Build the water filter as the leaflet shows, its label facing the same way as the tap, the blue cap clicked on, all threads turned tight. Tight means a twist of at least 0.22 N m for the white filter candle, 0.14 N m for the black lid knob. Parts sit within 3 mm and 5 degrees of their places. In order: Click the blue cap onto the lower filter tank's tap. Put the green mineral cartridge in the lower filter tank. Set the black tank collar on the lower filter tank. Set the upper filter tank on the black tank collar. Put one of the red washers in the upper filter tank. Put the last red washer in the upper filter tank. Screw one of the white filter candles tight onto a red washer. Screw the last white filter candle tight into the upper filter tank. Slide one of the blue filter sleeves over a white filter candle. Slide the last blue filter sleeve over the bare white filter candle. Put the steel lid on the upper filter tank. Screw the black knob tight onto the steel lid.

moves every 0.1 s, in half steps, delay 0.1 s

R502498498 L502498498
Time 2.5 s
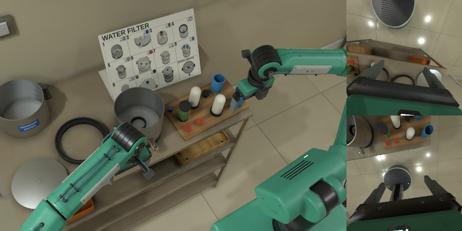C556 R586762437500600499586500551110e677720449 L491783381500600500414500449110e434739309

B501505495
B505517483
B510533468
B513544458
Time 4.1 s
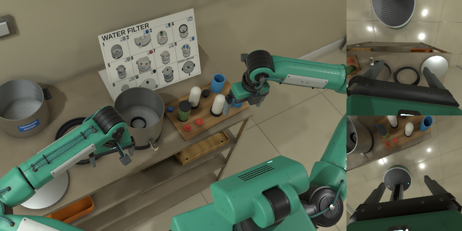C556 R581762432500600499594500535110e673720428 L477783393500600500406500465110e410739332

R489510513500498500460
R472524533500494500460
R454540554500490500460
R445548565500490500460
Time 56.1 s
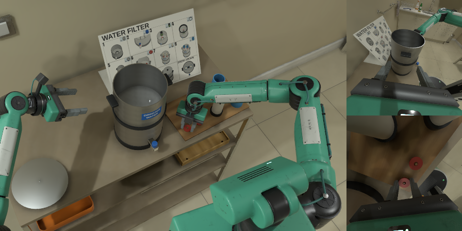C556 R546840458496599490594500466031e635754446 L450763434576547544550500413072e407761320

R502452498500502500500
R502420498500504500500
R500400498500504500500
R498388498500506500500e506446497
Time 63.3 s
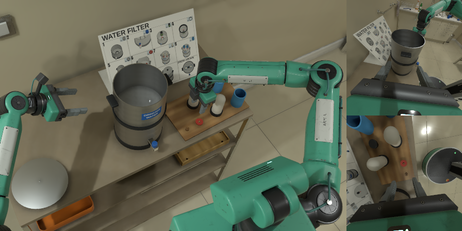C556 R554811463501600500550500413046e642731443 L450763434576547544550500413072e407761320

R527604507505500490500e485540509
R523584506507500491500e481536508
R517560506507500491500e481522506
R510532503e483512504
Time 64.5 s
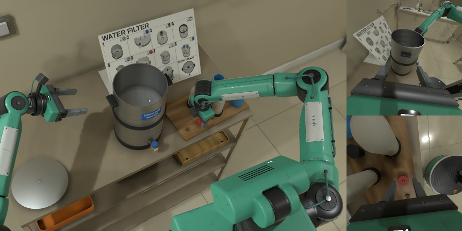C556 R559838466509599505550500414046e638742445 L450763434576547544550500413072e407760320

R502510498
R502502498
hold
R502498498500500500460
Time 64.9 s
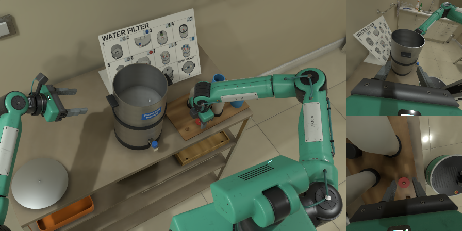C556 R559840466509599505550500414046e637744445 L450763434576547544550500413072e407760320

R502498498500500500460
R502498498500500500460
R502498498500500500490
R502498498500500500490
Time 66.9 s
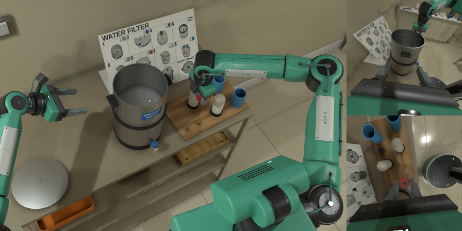C556 R554798466509599505550500414031e638723442 L450763434576547544550500413072e407760320

R448404495
R442410496
R436414495
R432418495
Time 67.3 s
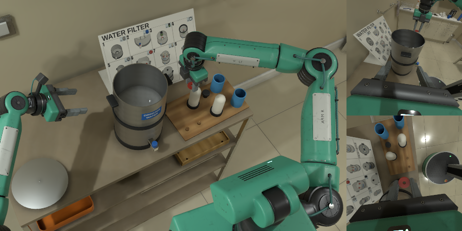C556 R541775465509599505550500414031e629714440 L450763434576547544550500413072e407760320

R428422495
R418436494
R408456493
R404486494e393502483
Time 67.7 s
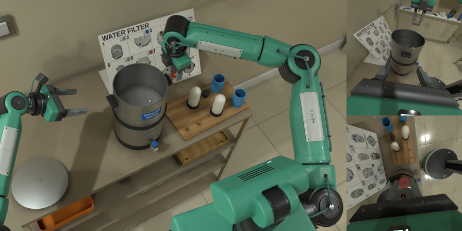C556 R526762464510599505550499414031e612708437 L450763434576547544550500413072e407760320

R410516497
R438552498
R470578499
R494594499
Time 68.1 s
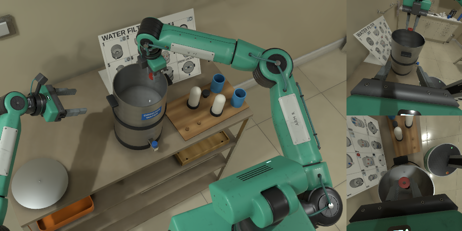C556 R507767463510599505550499414031e593711434 L449763434576547544550500413072e407760320

R504598500
R504582498
R502556498
R500528496
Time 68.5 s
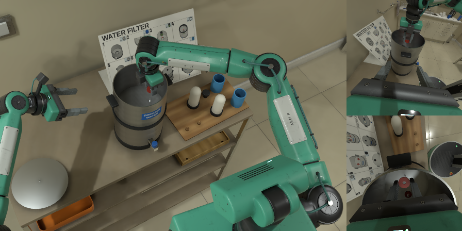C556 R506785463509599505550500414031e592720438 L450763434576547544550500413072e407760320

hold
R504498498
hold
hold
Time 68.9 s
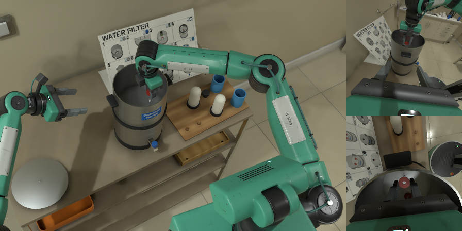C556 R506788463509599505550500414031e592722438 L450763434576547544550500413072e407760320

hold
R502522498
R502544498
R502548498e492520501
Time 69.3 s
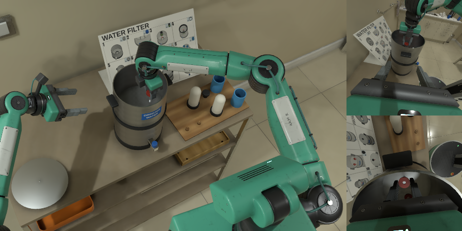C556 R506789463509599505550500414031e592723438 L450763434576547544550500413072e407760320

R502536498e492518501
R504526498e496516502
R504520498
R504510498
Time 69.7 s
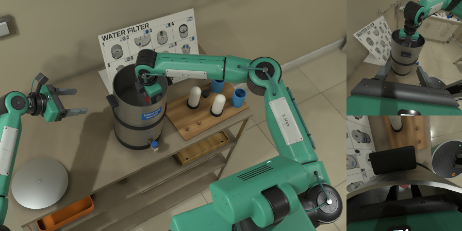C556 R506799463509599505550500414031e592726439 L450763434576547544550500413072e407760320

hold
R502498498
hold
L506500499
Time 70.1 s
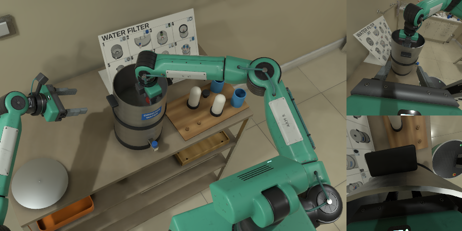C556 R506800463509599505550500414031e592727439 L450763434576547544550500413072e407760320

R502504498 L518506502
R502510500500502500510 L534514505
R504510500 L551526511
R504498498 L561532514
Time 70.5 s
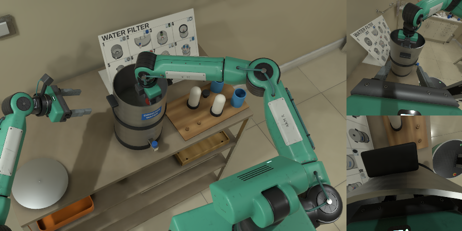C556 R506802463509599505550500413041e591728439 L454765435576547544550500413072e407761321

R504476498 L555528514
R504450498 L539518510
R502418498 L522508502
R502396496
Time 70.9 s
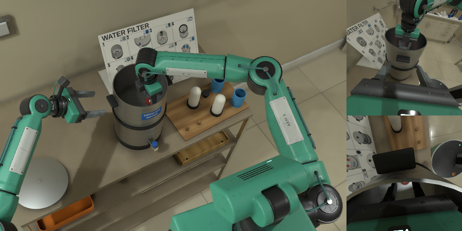C556 R506797463509599505550500413041e592726439 L463771438576547544550500413072e408764324

R502388496
R502392496 L502498498
R504414498500498502500
R506438501500494502521
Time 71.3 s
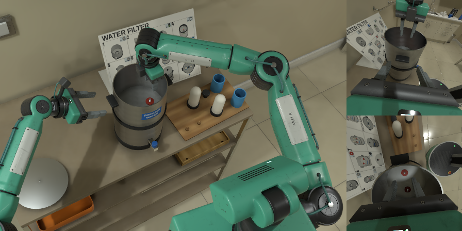C556 R506772463509599505550500413041e592716436 L464771438576547544550500413072e408764324

R514452505500484502500
R527460513498474502500
R551476529498468502500
R574496544498466504500e562506519
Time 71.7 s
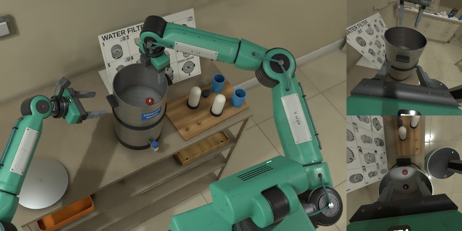C556 R510763465507600505561500421062e595711435 L464771438576547544550500413072e408764324

R585520551498466504500e572516522
R587538551498468502500
R578560544498470502500
R569576535496470502500
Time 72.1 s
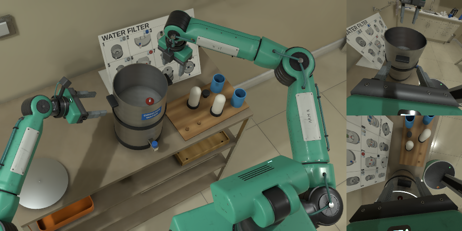C556 R527768476503600505579500438062e611714440 L464771438576547544550500413072e408764324

R563586531496470502500
R560590526498470502500
R560592526498470502500
R558590524496470502500
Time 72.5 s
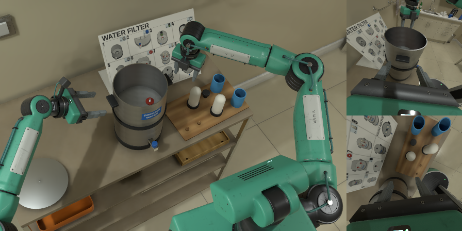C556 R538785482501600503589500455062e624725444 L464771438576547544550500413072e408764324

R558590524496470500500e531550507
R556586524498472500500e528544505
R544568519498478502500e522534502
R533548513498486502500e514528501
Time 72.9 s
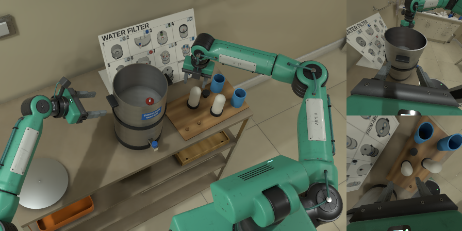C556 R551806488500600500597500478062e632735445 L464771438576547544550500413072e408764324

R519524506500492500500e502516502
Re498512502
R500498498
hold
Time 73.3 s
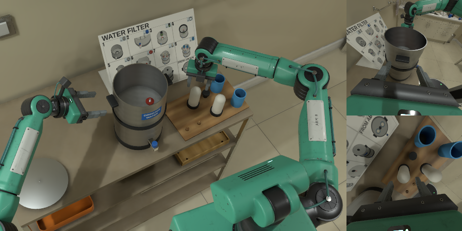C556 R554811490500600500599500483062e635738445 L464771438576547544550500413072e408764324

hold
R502498498
R502510498 L508500505
R500532498 L518506516
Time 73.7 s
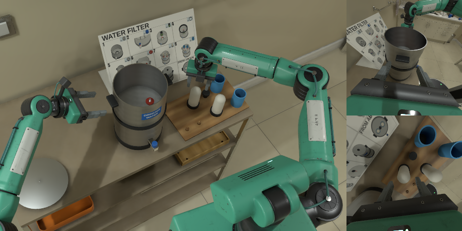C556 R554811490500600500598500483062e635739445 L464771438576547544550500413072e408764324

R500554498 L530512523
R500566500 L536516526
R502560498 L536518522500500498500e509506529
R502540498 L533516515
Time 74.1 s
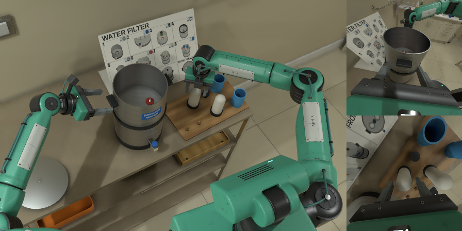C556 R553823490500600500598500483062e634744446 L470774443576547544550500413072e410765329

R502520498 L523508508
L512502501
L504500498
hold
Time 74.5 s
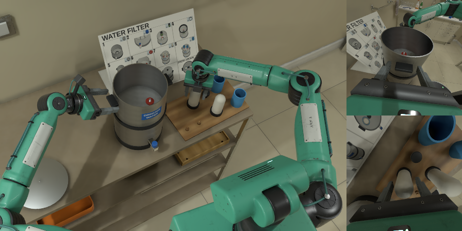C556 R553827490500600500598500483062e633747446 L473776445577547544550500413072e411766332

R502498498500500500460 L502498498500500500460
R502498498500500500460 L502498498500500500460
R502498498500500500460 L502498498500500502460
R502498498500500500490 L502498498500500502460
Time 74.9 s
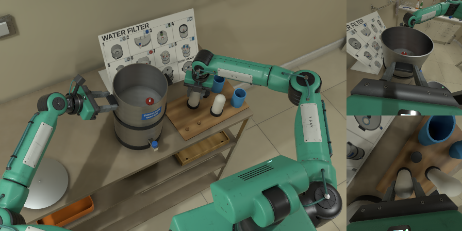C556 R553827490500600500598500483043e633747446 L473776445577546544550500413050e411766332

R502498498500500500490 L502498498500500500490
R502498498500500500490 L502498498502500500490
L502498498500500500490
hold
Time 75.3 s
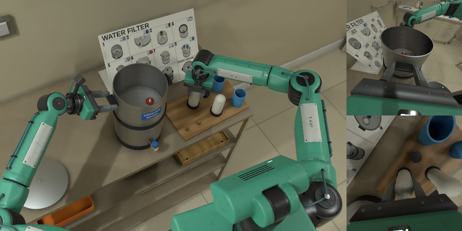C556 R553827490500600500598500483043e633747446 L473776445577547544550500413050e411766332

hold
hold
hold
R502474498500498500500
